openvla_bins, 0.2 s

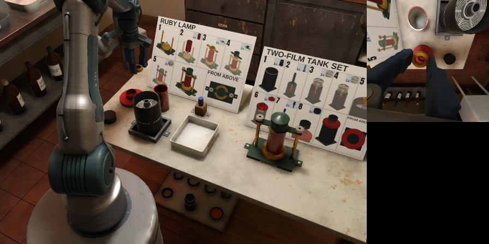R -184 -199 1299, 2 73 68, -68 51 -53, 34. Base. Camera 945, -5 -71 -70

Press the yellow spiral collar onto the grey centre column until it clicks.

134 147 96 128 128 128 0 128 128 128
